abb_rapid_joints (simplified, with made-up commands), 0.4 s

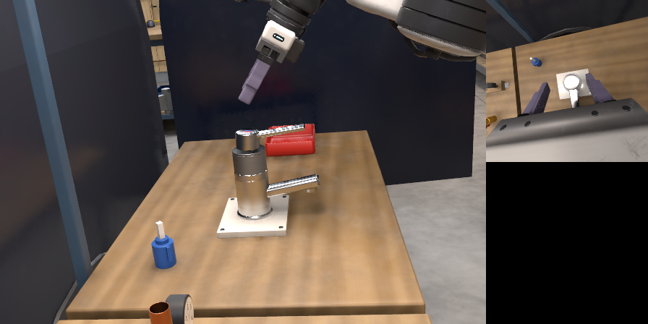R joints -51 106 74 120 -80 -87 104, 745 -77 241, 55 4 -84, 7 -100 0, 70. Torso joints 652. Base. Camera 598 829 431, 17 -93 -33, -98 -15 -10
MoveAbsJ [-50.9,106.0,73.9,119.8,-79.7,-87.0,104.2], v10, fine, tool0;
g_MoveTo 70.0;
Set_torso [652.1];
Set_base [0.0,0.0,0.0];

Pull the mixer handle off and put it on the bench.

MoveAbsJ [-50.2,105.8,74.0,119.7,-79.4,-86.4,106.0], v20, fine, tool0;
Set_base [-0.1,0.1,0.0];
